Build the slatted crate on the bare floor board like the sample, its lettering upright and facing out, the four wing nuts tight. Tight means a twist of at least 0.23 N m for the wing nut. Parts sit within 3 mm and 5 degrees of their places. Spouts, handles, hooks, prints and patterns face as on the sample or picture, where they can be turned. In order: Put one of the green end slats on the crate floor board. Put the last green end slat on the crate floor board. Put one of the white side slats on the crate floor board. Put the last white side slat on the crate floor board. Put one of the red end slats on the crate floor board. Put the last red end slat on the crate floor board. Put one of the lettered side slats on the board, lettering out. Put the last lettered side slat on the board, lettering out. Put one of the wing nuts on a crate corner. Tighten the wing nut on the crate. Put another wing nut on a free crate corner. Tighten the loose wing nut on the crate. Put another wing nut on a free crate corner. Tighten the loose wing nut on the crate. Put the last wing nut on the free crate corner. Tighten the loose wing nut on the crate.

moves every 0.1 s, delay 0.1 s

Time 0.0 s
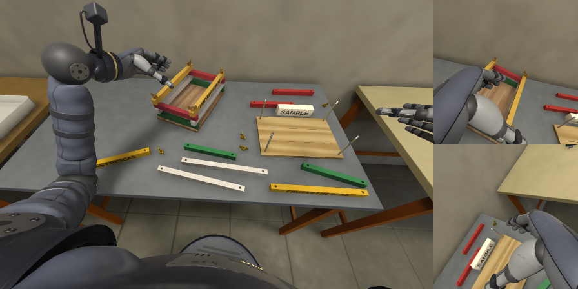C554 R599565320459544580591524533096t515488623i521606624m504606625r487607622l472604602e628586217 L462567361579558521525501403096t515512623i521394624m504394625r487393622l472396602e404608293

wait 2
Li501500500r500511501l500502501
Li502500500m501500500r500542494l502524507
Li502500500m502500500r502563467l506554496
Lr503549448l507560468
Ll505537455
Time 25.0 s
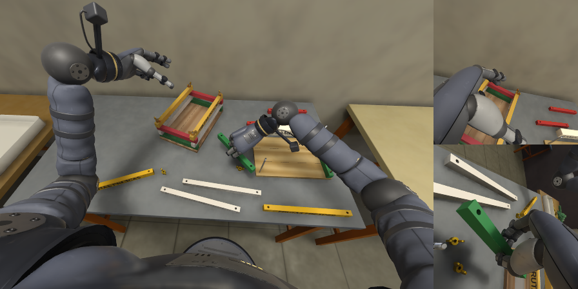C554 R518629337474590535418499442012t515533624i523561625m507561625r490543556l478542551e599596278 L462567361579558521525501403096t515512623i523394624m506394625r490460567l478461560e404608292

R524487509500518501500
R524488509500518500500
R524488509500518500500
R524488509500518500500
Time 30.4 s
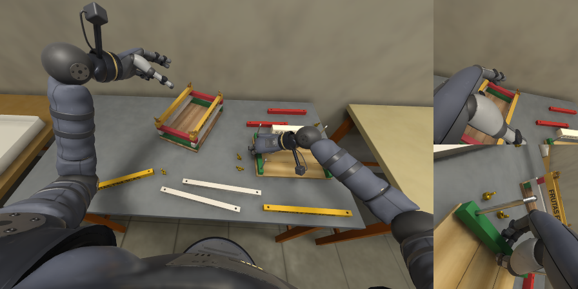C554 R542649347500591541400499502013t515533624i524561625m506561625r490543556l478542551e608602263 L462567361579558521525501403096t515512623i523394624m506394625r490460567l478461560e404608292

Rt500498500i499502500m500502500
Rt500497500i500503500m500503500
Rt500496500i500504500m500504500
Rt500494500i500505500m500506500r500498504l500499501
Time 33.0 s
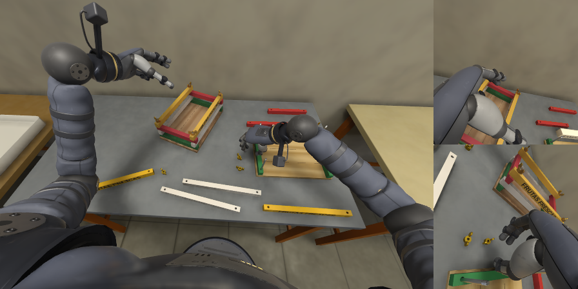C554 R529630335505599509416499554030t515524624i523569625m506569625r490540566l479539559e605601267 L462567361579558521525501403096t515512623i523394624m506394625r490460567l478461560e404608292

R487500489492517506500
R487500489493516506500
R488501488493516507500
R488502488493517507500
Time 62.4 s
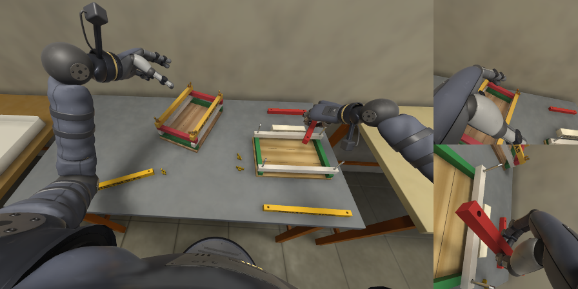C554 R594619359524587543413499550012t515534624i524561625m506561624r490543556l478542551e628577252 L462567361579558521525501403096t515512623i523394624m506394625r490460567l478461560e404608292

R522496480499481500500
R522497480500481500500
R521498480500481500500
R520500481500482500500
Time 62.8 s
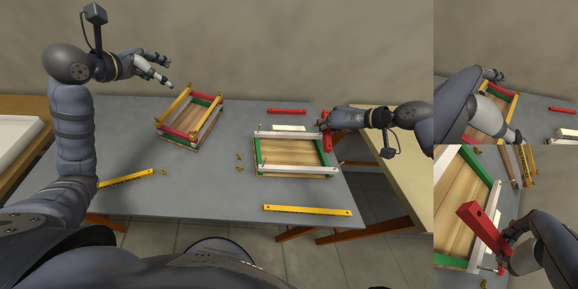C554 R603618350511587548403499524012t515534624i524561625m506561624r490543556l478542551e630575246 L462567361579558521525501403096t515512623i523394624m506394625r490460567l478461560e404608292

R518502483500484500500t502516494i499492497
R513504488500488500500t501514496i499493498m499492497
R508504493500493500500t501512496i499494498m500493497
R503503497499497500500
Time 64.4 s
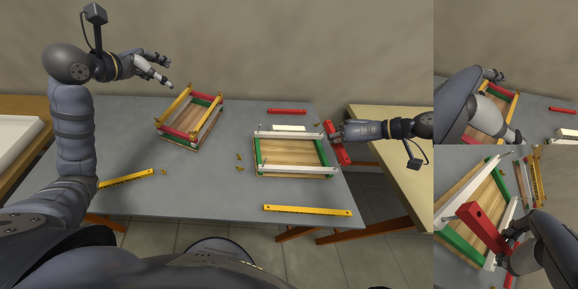C554 R609624344502587549400499505013t515533624i524561625m507561624r490543556l478542551e630577244 L462567361579558521525501403096t515512623i523394624m506394625r490460567l478461560e404608292

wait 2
R499500500500500499500
R498502500499500498500
R499507499499500498500
R499512499
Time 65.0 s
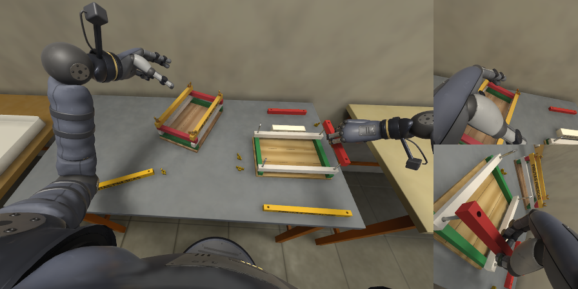C554 R609625344503588548400501505013t515533624i524561625m507561624r490543556l478542551e630577245 L462567361579558521525501403096t515512623i523394624m506394625r490460567l478461560e404608292

R500514500
R500513500500500501500e499502501
R501516500500500502500t502513496i500495499m499493497
R501519500501500503500
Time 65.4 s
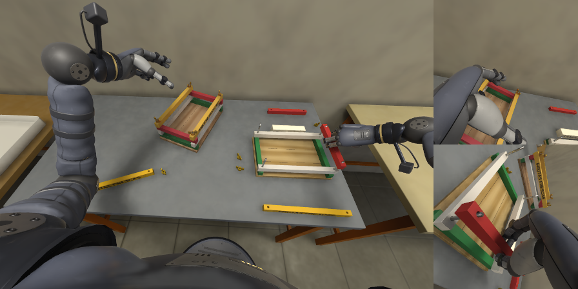C554 R609631344502588548400500505013t515533624i524561625m507561624r490543556l478542551e629579245 L462567361579558521525501403096t515512623i523394624m506394625r490460567l478461560e404608292

R501518500
R500512500t501510497i499496499m499495498
R500505500t500503499i499499499m500498499
Rt500499500i500501500m500501500
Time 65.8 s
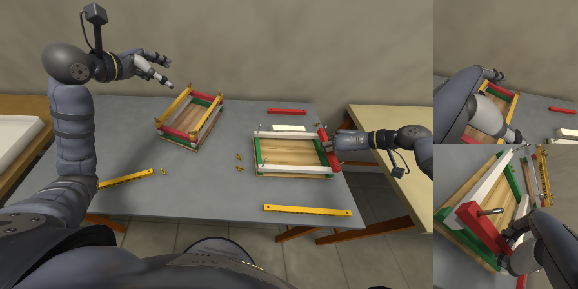C554 R609637344500587549400498505014t515532624i524561625m506561624r490543556l478542551e628582246 L462567361579558521525501403096t515512623i523394624m506394625r490460567l478461560e404608292

Rt500498500i500502500m501502500
Rt500497500i500503500m500503500
Rt500496500i500504500m500504500
Rt500495500i500506500m500505500r500498503l500499504
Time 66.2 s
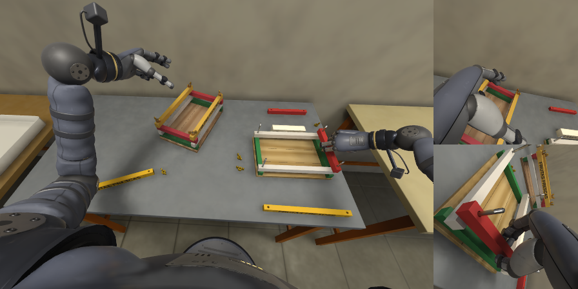C554 R609637344501587548400498505021t515529624i524565625m506565624r490543556l478542551e628582245 L462567361579558521525501403096t515512623i523394624m506394625r490460567l478461560e404608292

Rr500499503l500499503
Rm500502501r500498507l501498506
Rt500499500m500501501r500500504
Rr500500504l500500503
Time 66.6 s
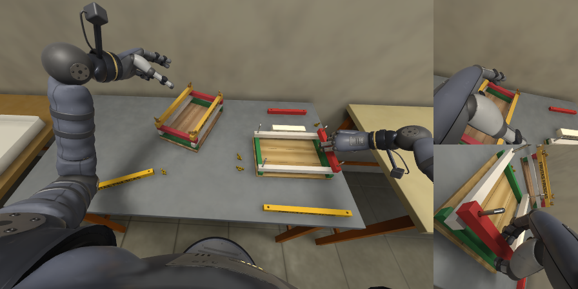C554 R609637344501587548400498505028t515525624i524569625m506569625r490541562l479539557e628582246 L462567361579558521525501403096t515512623i523394624m506394625r490460567l478461560e404608292

Rr500500502l500500502
Rr500500502
hold
Rr500499501
R500499500r500499501
R500494500
R500487500
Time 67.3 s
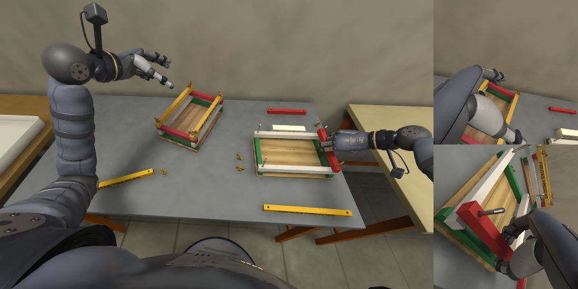C554 R609637344501587548400498505029t515525624i524569625m506569625r490540565l478539559e628581245 L462567361579558521525501403096t515512623i523394624m506394625r490460567l478461560e404608292

R500475500
R500465500
R500460500
R500462500
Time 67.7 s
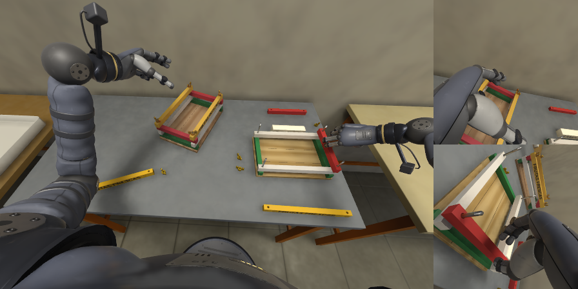C554 R609625344501587549400498505029t515525624i524569625m506569625r490540566l478539559e630577244 L462567361579558521525501403096t515512623i523394624m506394625r490460567l478461560e404608292

R500471500e504487500
R500482500
R500492500
R499498500
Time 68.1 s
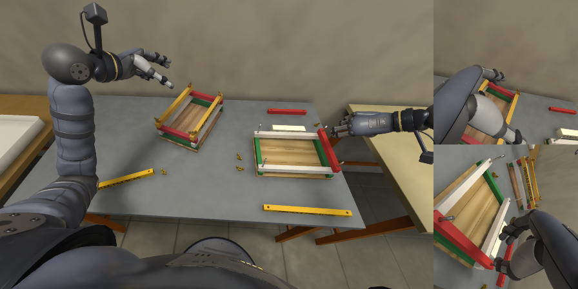C554 R610614344501587548400498505029t515525624i524569625m506569625r490540566l478539559e631573244 L462567361579558521525501403096t515512623i523394624m506394625r490460567l478461560e404608292

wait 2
R500500500
B500500495
B500500485
B500500473
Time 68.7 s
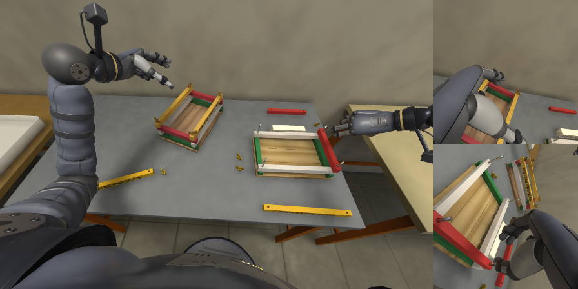C554 R609614344501587548400498505029t515525624i524569625m506569625r490540566l478539559e631573243 L462567361579558521525501403096t515512623i523394624m506394625r490460567l478461560e404608293

R502500499 L502500500 B500500463
B500500453
B500500445
R501500499 L501499499 B500500437
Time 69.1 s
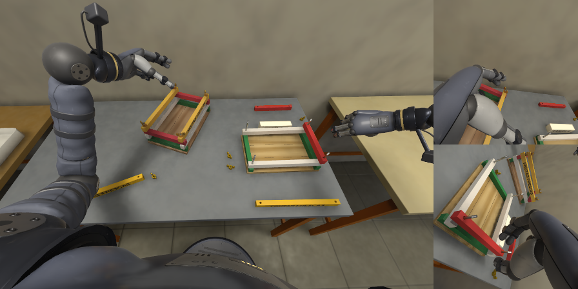C554 R610614344501587548400498505029t515525624i524569625m506569625r490540566l478539559e632573241 L463567361579558521525501403096t515512623i523394624m506394625r490460567l478461560e405608294

B500500431
L501500500 B500500425
R500500499 L501500500 B500500422
R500500499 B500500420
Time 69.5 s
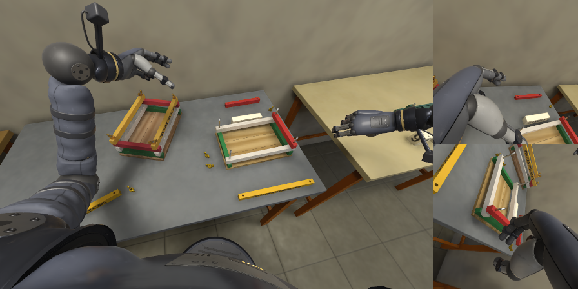C554 R610614343501587548400498505029t515525624i524569625m506569625r490540566l478539559e632573240 L463567361579558521525501403096t515512623i523394624m506394625r490460567l478461560e406608295

B500500419
R500499499500501500500 B500500419
B500500421
B500500425
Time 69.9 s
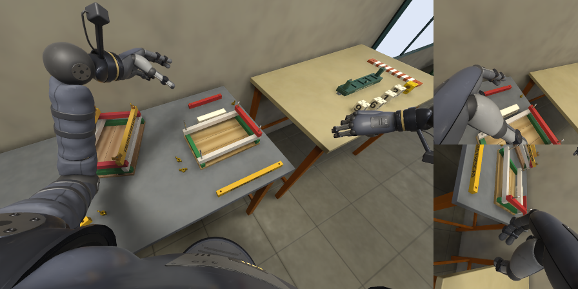C554 R610614343501588548400498506029t515525624i524569625m506569625r490540566l478539559e632573240 L463567361579558520525501403096t515512623i523394624m506394625r490460567l478461560e406608295

B500500430
R499500500 B500500436
B500500444
R499500501 B500500453
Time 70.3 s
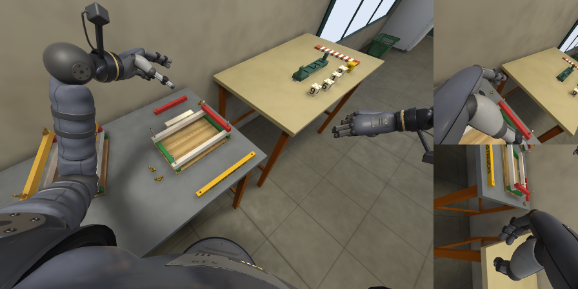C554 R610614343501587548400498506029t515525624i524569625m506569625r490540566l478539559e632573241 L463567361579558521525501403096t515512623i523394624m506394625r490460567l478461560e405608294

B500500463
L498500500 B500500473
R498499501500499500500 B500500483
L498500499 B502500493
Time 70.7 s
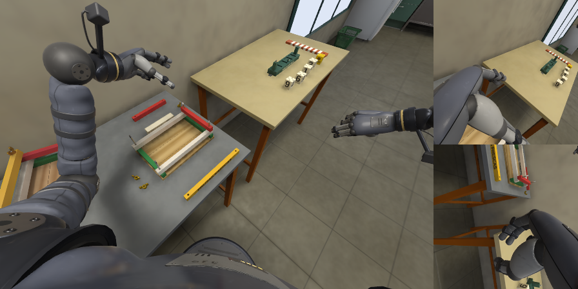C554 R610614343501587548400498506029t515525624i524569625m506569625r490540566l478539559e631573244 L463567361579558521525501403096t515512623i523394624m506394625r490460567l478461560e404608293

R498500501 L498500500 B511500499
B526500501
R500502503499500500500 L500502504 B540500500
B545500499
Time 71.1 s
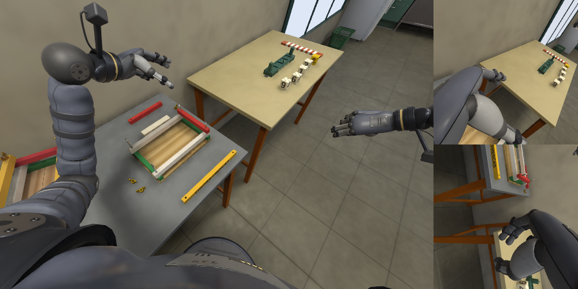C554 R610614344501587549400498505029t515525624i524569625m506569625r490540566l478539559e632573249 L462566361579558521525501403096t515512623i523394624m506394625r490460567l478461560e405608297

B540500499
B526500500
B510500501
B500500507
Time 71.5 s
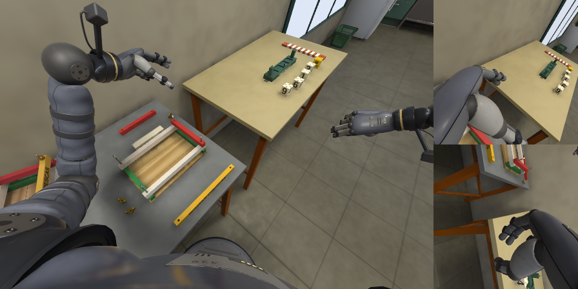C555 R609615343500588547400497505029t515525624i524569625m506569625r490540566l478539559e630573242 L462568360579559520525500403096t515512623i523394624m506394625r490460567l478461560e403608289

B498500516
B499500527
R499502505 B500500536
R499503506 L499503506 B500500545
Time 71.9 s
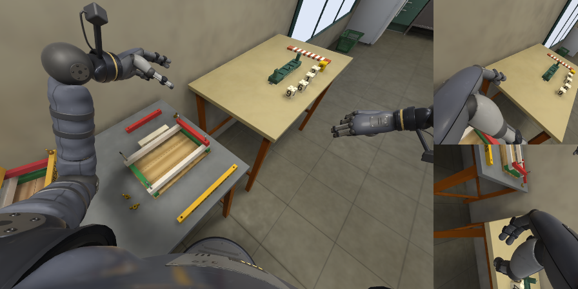C554 R609614344500587548400497505029t515525624i524569625m506569625r490540566l478539559e630573248 L462567361579558521525501403096t515512623i523394624m506394625r490460567l478461560e402608292

B500500552
B500500559
R499498498 B500500566
R499500501 B500500572
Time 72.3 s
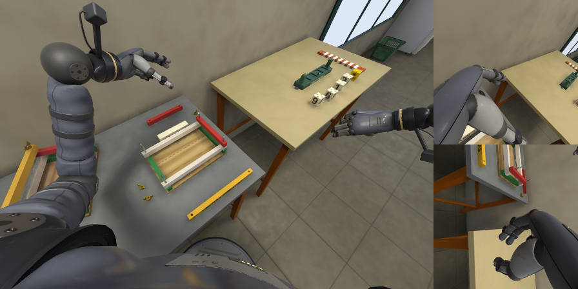C554 R609614344500588548400498505029t515525624i524569625m506569625r490540566l478539559e630573249 L462567361579558521525501403096t515512623i523394624m506394625r490460567l478461560e402608290

L500501501 B500500576
B500500579
R499499499 B500500581
B500500583
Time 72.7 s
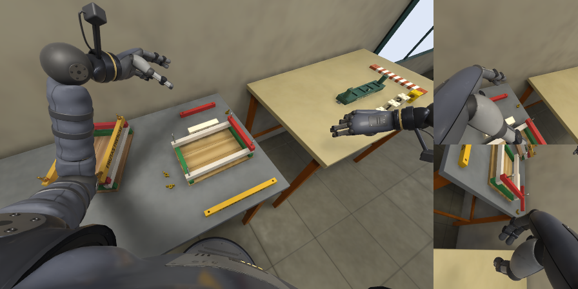C554 R609614344500588548400497505029t515525624i524569625m506569625r490540566l478539559e630573249 L462567361579558521525501403096t515512623i523394624m506394625r490460567l478461560e401608289

L499500500 B500500583
B500500582
B500500580
B500500576
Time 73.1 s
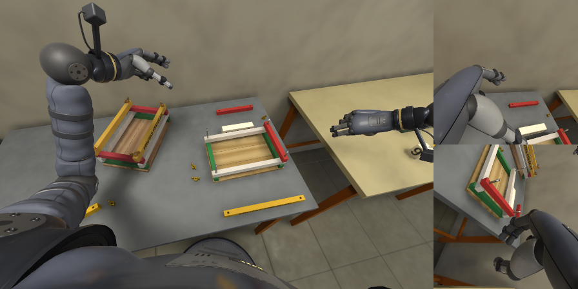C554 R609614344500588548400498505029t515525624i524569625m506569625r490540566l478539559e630573249 L462567361579558521525501403096t515512623i523394624m506394625r490460567l478461560e401608289

B500500572
B500500566
B500500560
R501500499 L502500500 B500500552
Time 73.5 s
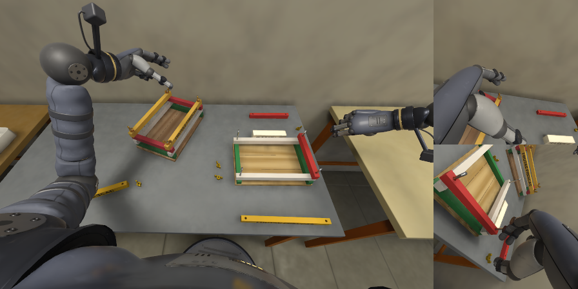C554 R609614344501588548400498505029t515525624i524569625m506569625r490540566l478539559e630573248 L462567361579558521525501403096t515512623i523394624m506394625r490460567l478461560e402608290

B500500544
B500500535
R501500499 B500500526
B500500517
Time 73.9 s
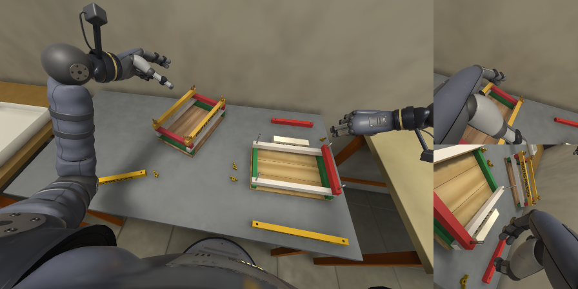C554 R609614344501588548400498505029t515525624i524569625m506569625r490540566l478539559e631573246 L462567361579558521525501403096t515512623i523394624m506394625r490460567l478461560e403608291

R502500499 L502499500
hold
hold
hold
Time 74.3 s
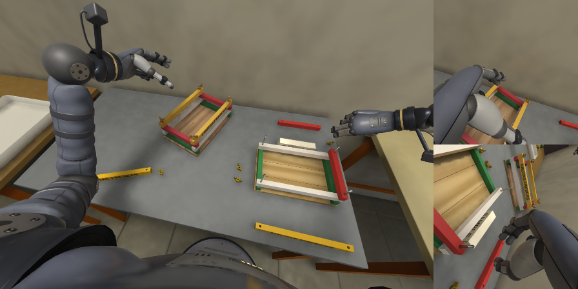C554 R609614344501588548400498505029t515525624i524569625m506569625r490540566l478539559e631573245 L462567361579558521525501403096t515512623i523394624m506394625r490460567l478461560e404608292

hold
hold
R499501502500502500500
R499502505500505500500
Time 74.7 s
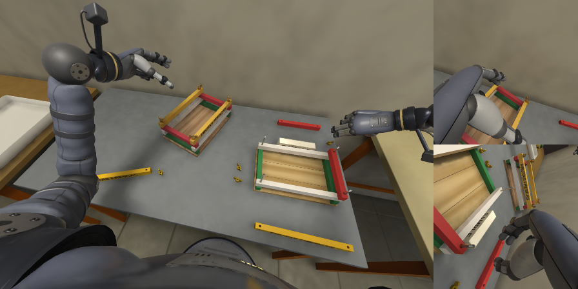C554 R610614344501588548400498506029t515525624i524569625m506569625r490540566l478539559e631573245 L462567361579558521525501403096t515512623i523394624m506394625r490460567l478461560e404608292

R497504509501510500500
R496506513501514500500
R495508516501517499500
R494508517502518499500
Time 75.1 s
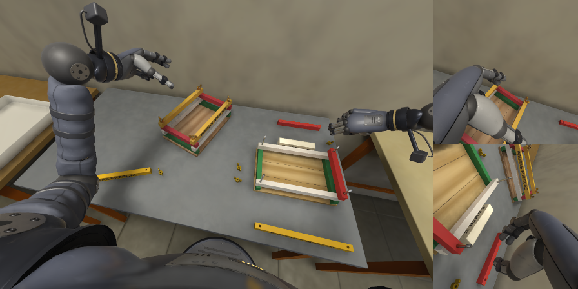C554 R609616348509587548402498522029t515525624i524569625m506569625r490540566l478539559e630574245 L462567361579558521525501403096t515512623i523394624m506394625r490460567l478461560e404608292

R494508518502519499500
R495509518501519499500
R495508518501519499500
R495508518501519499500
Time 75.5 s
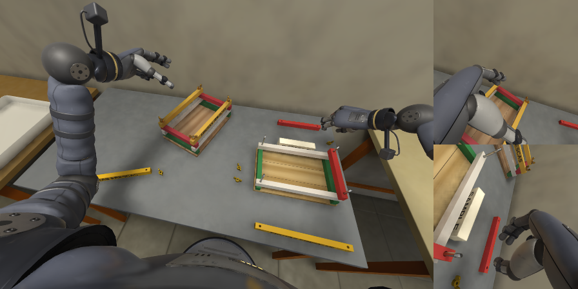C554 R607620356523586545412499548029t515525624i524569625m506569625r490540566l478539559e629576248 L462567361579558521525501403096t515512623i523394624m506394625r490460567l478461560e404608293

R494508518502519499500
R494508519502519499500
R495508519501519499500
R495509519501519499500
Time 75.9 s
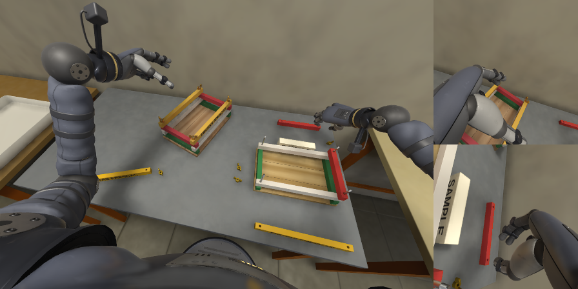C554 R605624364536585538429499570029t515525624i524569625m506569625r490540566l478539559e626579255 L462567361579558521525501403096t515512623i523394624m506394625r490460567l478461560e404608292

R495510519501519498500
R495509519501519498500
R495509519501519498500
R496510518500520498500
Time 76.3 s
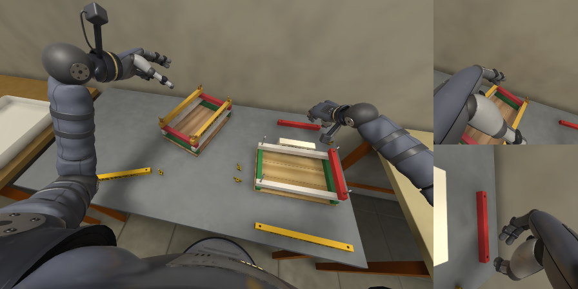C554 R603628371547584528451499587029t515525624i524569625m506569625r490540566l478539559e618586264 L462567361579558521525501403096t515512623i523394624m506394625r490460567l478461560e404608292

R496510519500520499500
R496509519501519499500
R495510519500518498500e473505528
R495511519500519498500
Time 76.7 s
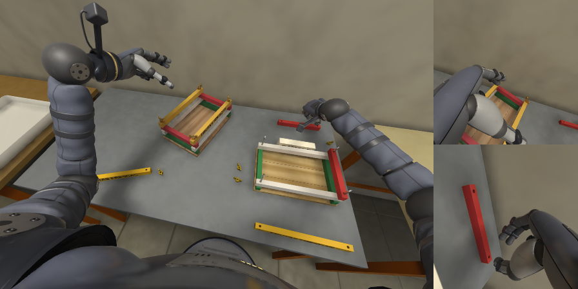C554 R602632379554583513477499597029t515525624i524569625m506569625r490540566l478539559e607590275 L462567361579558521525501403096t515512623i523394624m506394625r490460567l478461560e404608292

R496511520500519498500
R496512520500518498500
R496512519500517498500
R496512516500516498500
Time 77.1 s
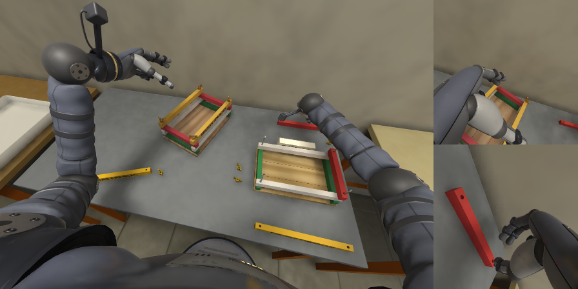C554 R600637387557582497505500600029t515525624i524569625m506569625r490540566l478539559e591590288 L462567361579558521525501403096t515512623i523394624m506394625r490460567l478461560e404608292

R497512511500512499500
R498510507500507499500
R500505503
hold
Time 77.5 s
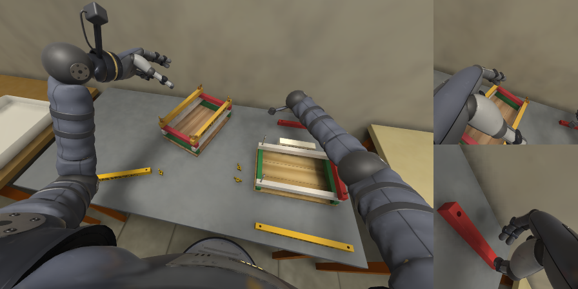C554 R599641391558581488520500598029t515525624i524569625m506569625r490540566l478539559e581588295 L462567361579558521525501403096t515512623i523394624m506394625r490460567l478461560e404608292

R501500499500500500500
hold
R500502500
R500507500
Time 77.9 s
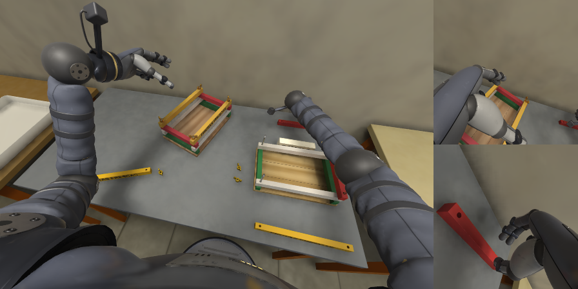C554 R599641391558581488520500598029t515525624i524569625m506569625r490540566l478539559e580588295 L462567361579558521525501403096t515512623i523394624m506394625r490460567l478461560e404608293

R500513500
R500519500
R500521499
R500519499
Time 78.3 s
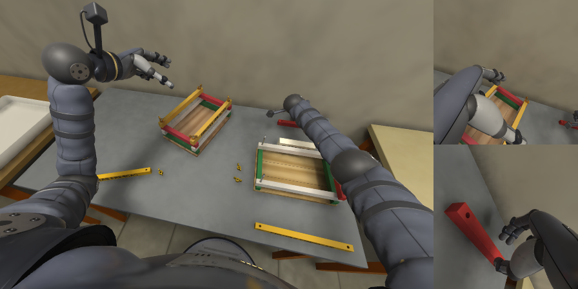C554 R599648391558581488520500598029t515525624i524569625m506569625r490540566l478539559e577589295 L462567361579558521525501403096t515512623i523394624m506394625r490460567l478461560e404608292

R500515500
R500508500
hold
hold
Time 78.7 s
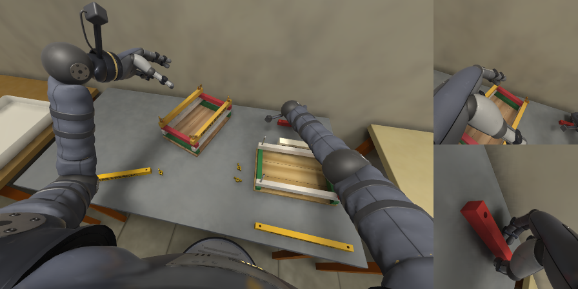C554 R600652391558581488520500598029t515525624i523569625m506569625r490540566l478539559e574590296 L462567361579558521525501403096t515512623i523394624m506394625r490460567l478461560e404608293

Rt500503500i500497500m500496500
Rt500511500i500489500m500488500
hold
Rt501504499i500498499m500498499
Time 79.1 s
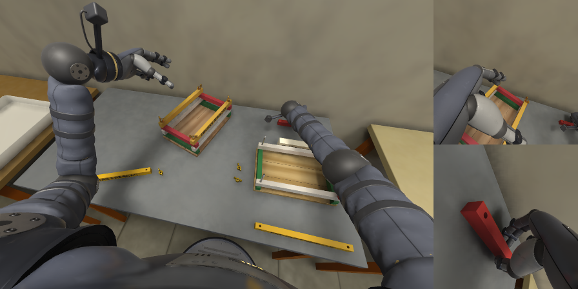C554 R599652391558581489520499598015t515531625i523561626m507561626r490540566l478539559e574590296 L462567361579558521525501403096t515512623i523394624m506394625r490460567l478461560e404608293

Rt502511496i500498498m499496496r500500498l501500498
Rt502519493i499494497m499492495r500500497
Ri499492498m499491496r500500497l501500497
Rr500500497
